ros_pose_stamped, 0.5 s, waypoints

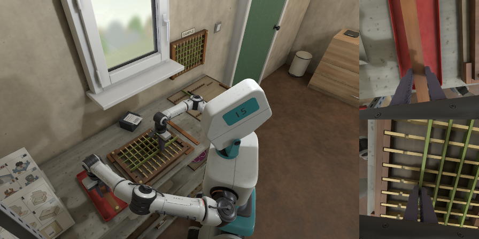R 444 -176 72, 0 0 -100, 87 -50 0, 5. L 620 208 111, 0 0 -100, -50 -87 0, 29. Base. Camera 136 623 1147, 17 -70 -69, -96 -26 2
right_pose: {position: {x: 0.4438, y: -0.1761, z: 0.0717}, orientation: {x: -0.866, y: -0.500, z: 0.000, w: 0.000}}
right_gripper: {position: 0.0053}
left_pose: {position: {x: 0.6204, y: 0.2084, z: 0.1111}, orientation: {x: -0.966, y: 0.257, z: -0.001, w: 0.002}}
left_gripper: {position: 0.0291}
base: {forward: 0.0000, left: 0.0000, turn_left: 0.000}

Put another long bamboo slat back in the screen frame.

right_pose: {position: {x: 0.4428, y: -0.1771, z: 0.0541}, orientation: {x: -0.866, y: -0.500, z: 0.000, w: 0.001}}
right_gripper: {position: 0.0003}
left_pose: {position: {x: 0.6204, y: 0.2083, z: 0.1114}, orientation: {x: -0.966, y: 0.257, z: -0.001, w: 0.002}}
left_gripper: {position: 0.0004}
base: {forward: -0.0002, left: 0.0001, turn_left: 0.000}
